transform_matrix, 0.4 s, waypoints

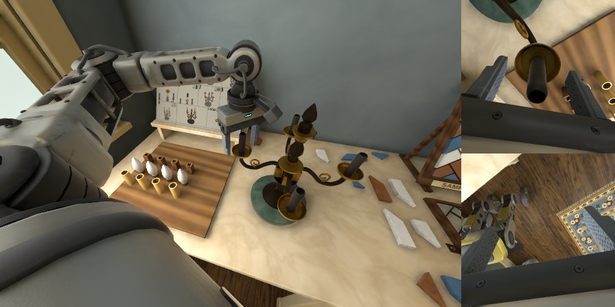R 250 -390 441, 0 0 -100, 0 -100 0, 110. L 389 222 228, 1 -1 -100, -90 43 -1, 75. Base. Head 36 44. Camera 106 49 510, 58 43 -69, 59 -80 0
right matrix: 1.000 -0.002 0.001 0.250 -0.002 -1.000 0.000 -0.390 0.001 0.000 -1.000 0.441; gripper: 0.110
left matrix: -0.426 -0.905 0.008 0.389 -0.905 0.426 -0.006 0.222 0.002 -0.010 -1.000 0.228; gripper: 0.075
base: 0.000 0.000 0.000
head: 0.636 0.762

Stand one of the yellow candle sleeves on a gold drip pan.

left matrix: -0.478 -0.878 0.009 0.350 -0.878 0.478 -0.007 0.292 0.002 -0.011 -1.000 0.235
